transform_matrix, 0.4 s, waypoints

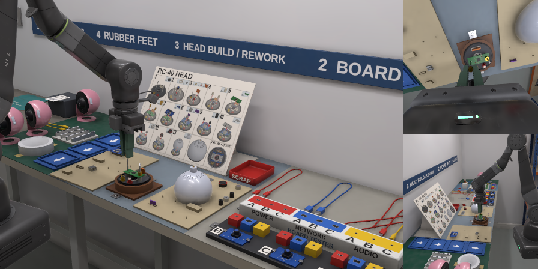R 404 -203 104, 0 0 -100, -35 -94 0, 10. Base. Camera -630 -959 596, 84 43 -33, 45 -89 1
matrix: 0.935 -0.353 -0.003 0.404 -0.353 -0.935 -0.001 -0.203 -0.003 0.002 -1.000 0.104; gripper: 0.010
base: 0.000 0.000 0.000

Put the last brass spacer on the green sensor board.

matrix: 0.935 -0.354 -0.003 0.403 -0.354 -0.935 -0.002 -0.203 -0.002 0.003 -1.000 0.096; gripper: 0.008
